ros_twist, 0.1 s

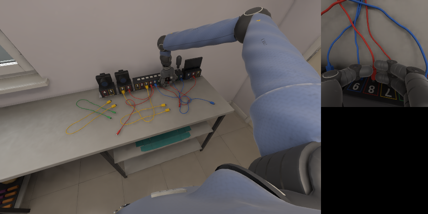R 901 -362 45, 13 -18 -97, 4 98 -18, 2, tips 0 -15 159, 15 8 161, -15 13 160. Base. Head -19 49. Camera 132 -32 710, 62 -21 -76, -32 -95 0

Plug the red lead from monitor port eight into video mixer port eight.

twist: {linear: {x: 0.011, y: -0.001, z: -0.008}, angular: {x: 0.00, y: 0.00, z: 0.00}}
gripper: {position: 0.000}
thumb: {thumb_x: 0.000, thumb_y: 0.000, thumb_z: 0.000}
index: {index_x: 0.000, index_y: 0.000, index_z: 0.000}
middle: {middle_x: 0.000, middle_y: 0.000, middle_z: 0.000}
cmd_vel: {linear: {x: 0.000, y: 0.000}, angular: {z: 0.00}}
head: {pan: 0.00, tilt: 0.00}
